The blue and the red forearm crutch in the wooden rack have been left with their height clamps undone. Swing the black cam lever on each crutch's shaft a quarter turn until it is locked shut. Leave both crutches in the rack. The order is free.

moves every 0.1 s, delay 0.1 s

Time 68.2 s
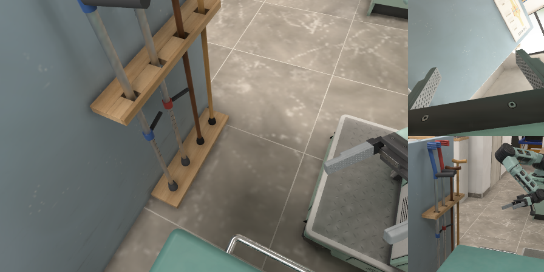C556 R544589281407517469524465409110e555520343

hold
R500501500
R500505500e500506500
R501511500e500512500
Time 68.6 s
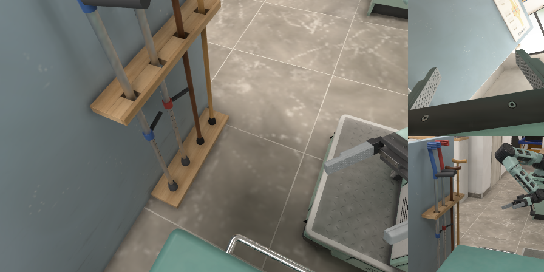C556 R544589281407517469524465409110e555520343

R501517500e500518500
R501521500e500521500
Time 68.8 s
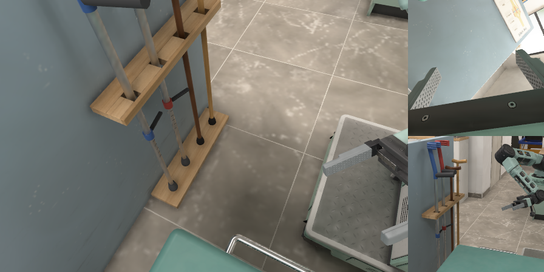C556 R544591281407517469524465409110e555523343

R500526500e500526499
R500527500e500527499
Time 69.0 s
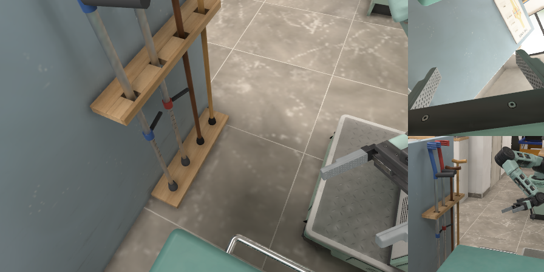C556 R544596281407517469524465409110e555527343

R500526500e500526499
R501523500e500524500
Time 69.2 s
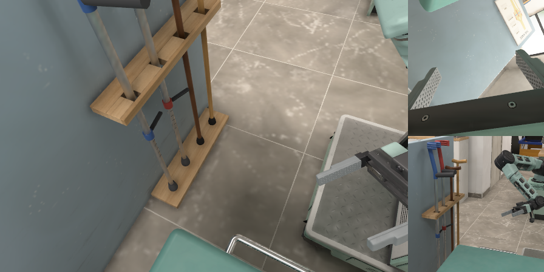C556 R544601281407517469524465409110e555533343

R501522500e500523500
R501522500e500522500
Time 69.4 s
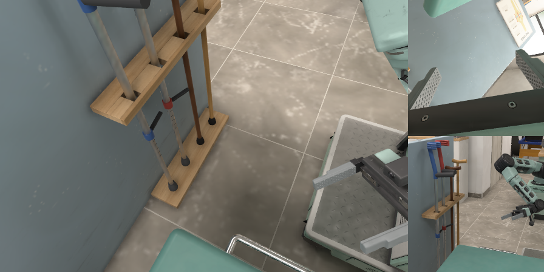C556 R544606281407517469524465409110e555538342

R500522500e500523500
R500521499e500522500
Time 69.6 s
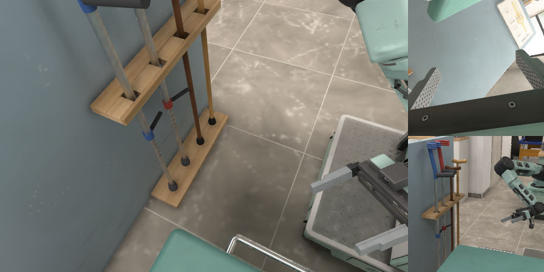C556 R544611281407517469524465409110e555542342

R500521500e500522500
R501520500e500520500
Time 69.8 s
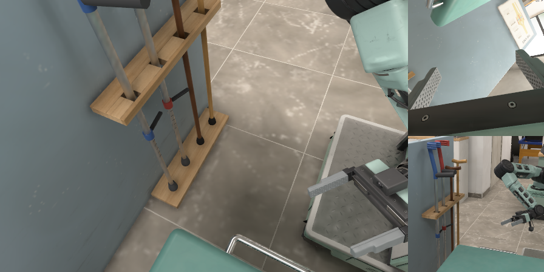C556 R544616281407517469524465409110e555547342

R501520500e500521500
R501519500e500520500
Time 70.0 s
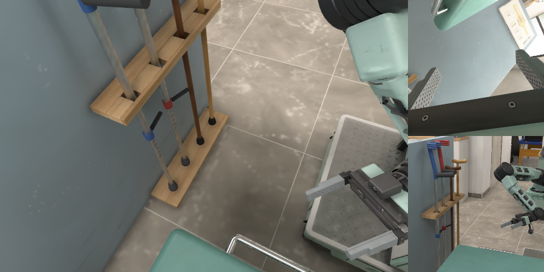C556 R544619281407517469524465409110e555551342

R500520500e500520500
R500519500e500519500
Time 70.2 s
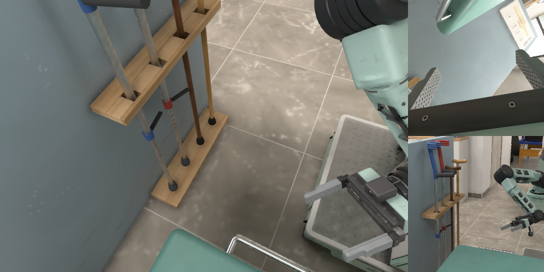C556 R544624281407517469524465409110e555555342

R500519500e500519500
R501518500e500519500
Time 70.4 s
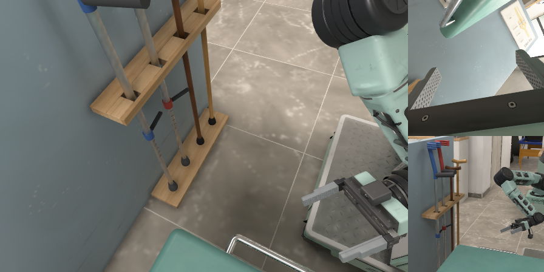C556 R544628281407517469524465409110e555559342

R501518500e500519500
R501518500e500519500
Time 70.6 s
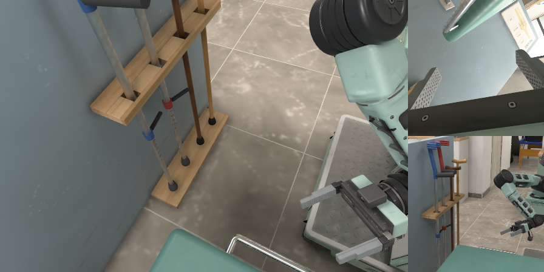C556 R544632281407517469524465409110e555563342

R500516500e500517501
R500512500e501513502
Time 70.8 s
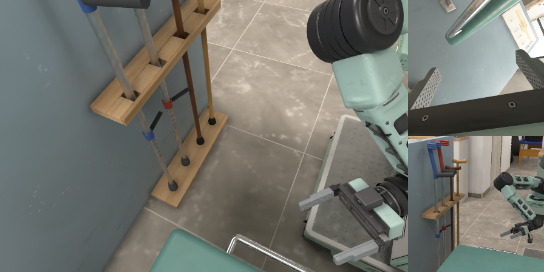C556 R544636281407517469524465409110e555567342

Re501507502
hold
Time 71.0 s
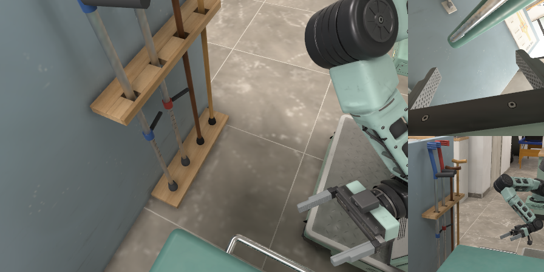C556 R544638281407517469524465409110e555570343

hold
hold
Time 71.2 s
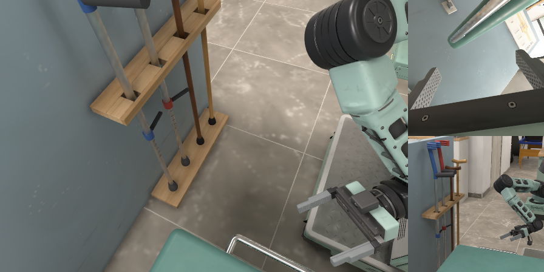C556 R544638281407517469524465409110e555570343

hold
hold
R490503507500492498500
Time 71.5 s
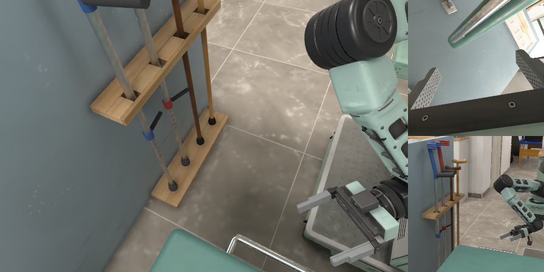C556 R544638281407517469524465409110e555570343

R478506516501484496500e483486549
R466508528503477496500e479480575
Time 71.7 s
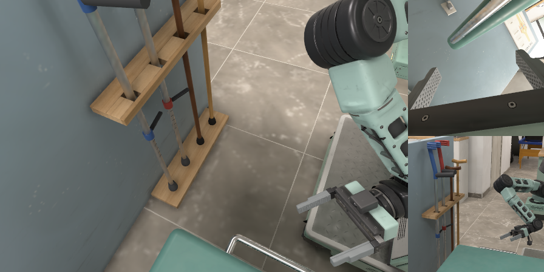C556 R543639282408518466526465410110e554569345

R460509534505473497500e485475586
R457510539509470501500e492479596
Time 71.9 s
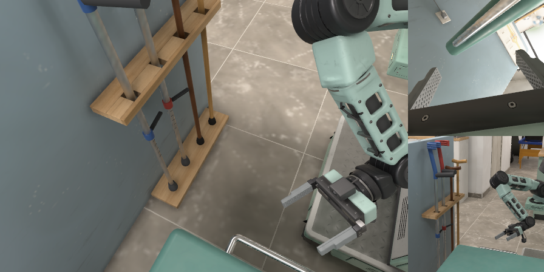C556 R537641287414521453538465415110e550566359

R457511540514470505497e498491602
R458511540520471510500e505496593
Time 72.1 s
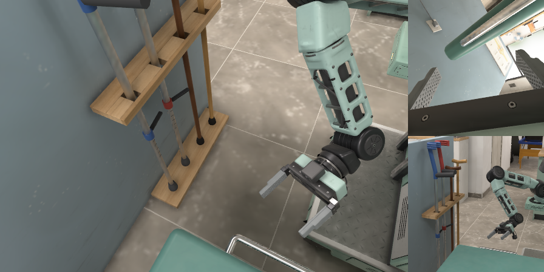C556 R528643294425524438555469422110e548561377

R462509537524472514494e512488564
R466510534527474516500
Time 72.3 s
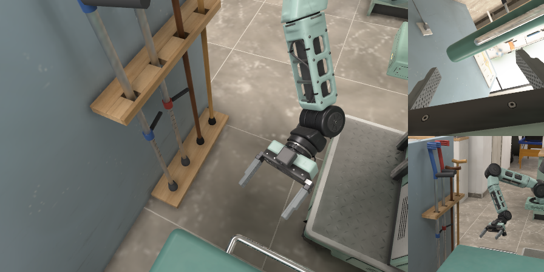C556 R520645302437529428571482432110e549561396

R470510531529476516500
R472510529530479516500
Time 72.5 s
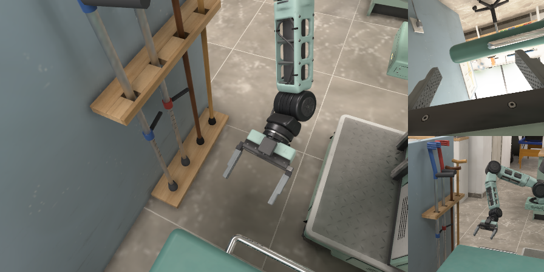C556 R513647309448536423583502445104e552557404

R473509528531480515496
R474509528533481515500
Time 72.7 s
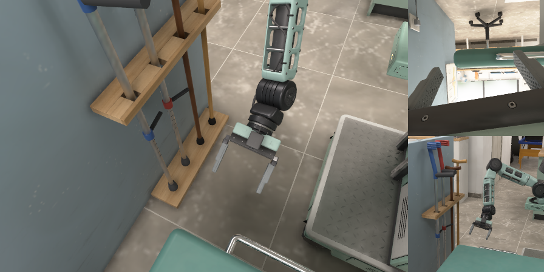C556 R508649316455547424589521460104e555552406

R474509527533483515497
R474508527533484514500
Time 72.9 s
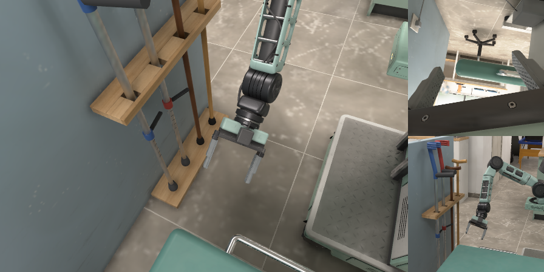C556 R503651320459556428591533474100e556549405

R474508528534484514500
R474508529535485514500
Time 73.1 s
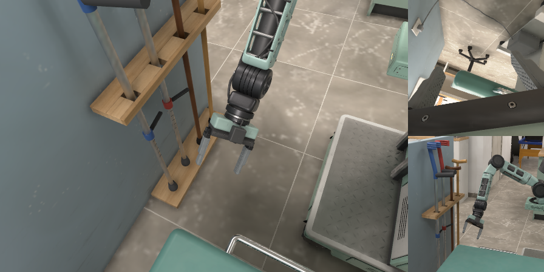C556 R497653327461570441588548500097e557546401

R474507527535486514496
R473506527534488513500
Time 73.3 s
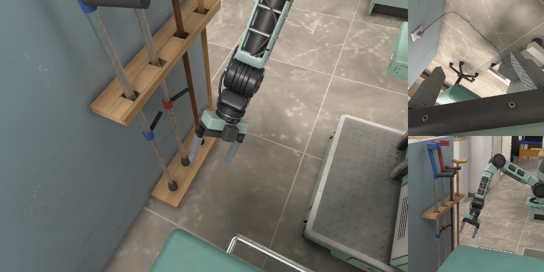C556 R492655333460580455582554522097e558543395

R473505528534488513500
R475504527532490513500
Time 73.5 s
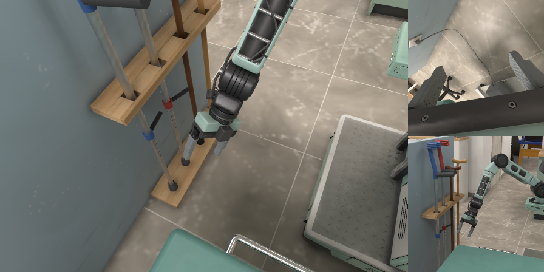C556 R486656339456585471574553542093e559540383

R477503525530491512500
R476501523528492512500
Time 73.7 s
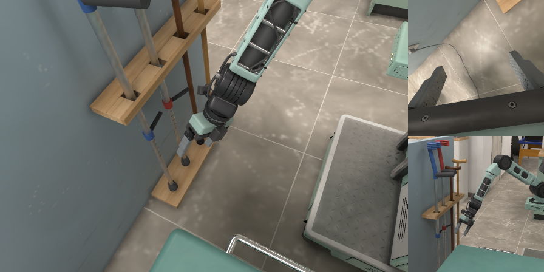C556 R481658345451586486566547558093e561540367

R475502524528492513500e520539413
R474501523529492514500e522555413
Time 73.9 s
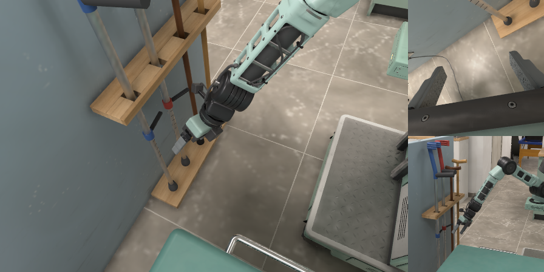C556 R477658350445583500559539571093e563543351

R472499526531492515500
R471498527532492517500
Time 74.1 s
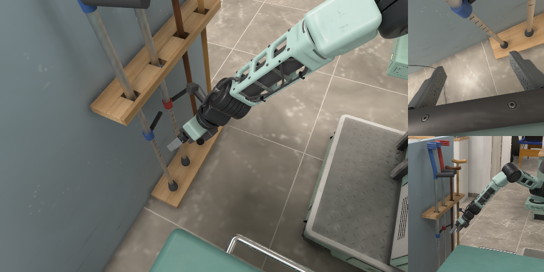C556 R472659355437577512551529581093e567553334

R474498522528492516500e522594448
R479497516522493514500e518580469
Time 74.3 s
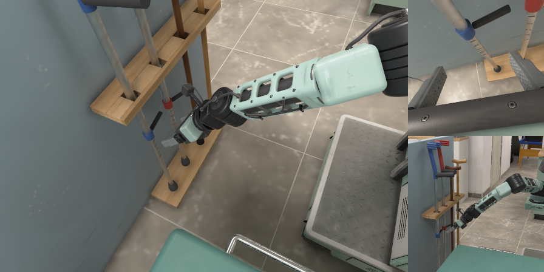C556 R466659361429566525544514588093e571570320

R487498511514496509500e511554485
R495499505
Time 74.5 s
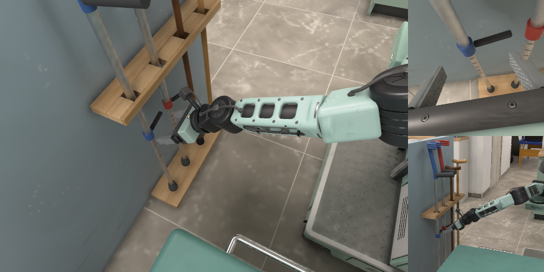C556 R462658364424557530540506592093e574585313

R499500500501500502500
hold
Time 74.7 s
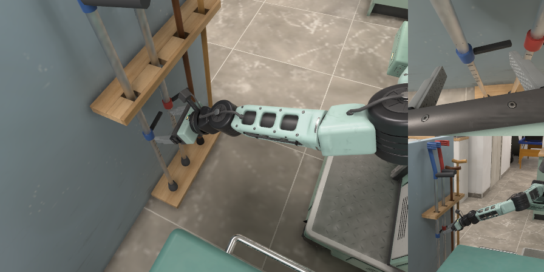C556 R460658365420551532537499593093e576592312

hold
R491500504
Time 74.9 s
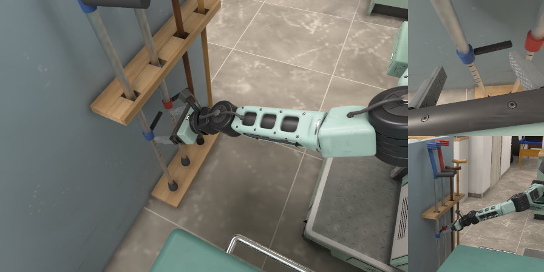C556 R460658365420550532537500593093e576593311

R480502507
R473503510
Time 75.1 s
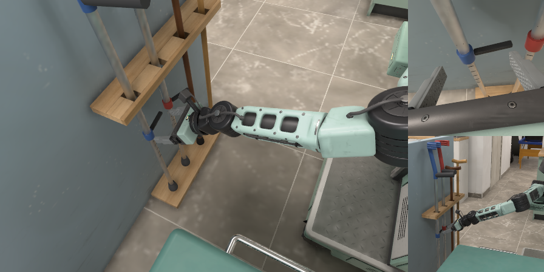C556 R459658366420550532537500593093e575593312

R472505509
R474507508
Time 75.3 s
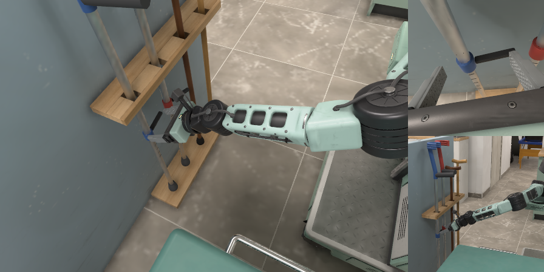C556 R453659368420550533538500593093e570593317

R478512507500499500497
R485517503
